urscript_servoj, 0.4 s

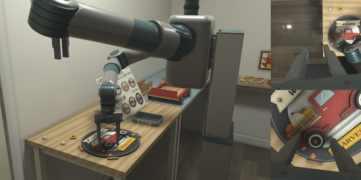R joints 70 -8 -110 97 -113 77 -12, 372 166 38, 0 0 -100, -83 -55 0, 75. L joints 111 59 -84 117 111 -106 61, 485 330 479, 0 0 -100, 0 -100 0, 39. Torso joints 828. Base. Camera -116 1121 636, 33 -90 -29, -93 -36 2
servoj([1.2178, -0.1420, -1.9180, 1.6990, -1.9672, 1.3431, -0.2083]) # right
rq_move(106) # right
servoj([1.9439, 1.0374, -1.4733, 2.0351, 1.9412, -1.8510, 1.0607]) # left
rq_move(177) # left
set_torso([0.828])
set_base([0.000, 0.000, 0.0000])

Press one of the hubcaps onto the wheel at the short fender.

servoj([1.2733, -0.1162, -1.8783, 1.7786, -1.9228, 1.3802, -0.2001]) # right
servoj([1.8696, 1.0160, -1.4997, 2.0583, 1.8655, -1.7861, 1.0620]) # left
set_base([0.000, 0.000, 0.0003])
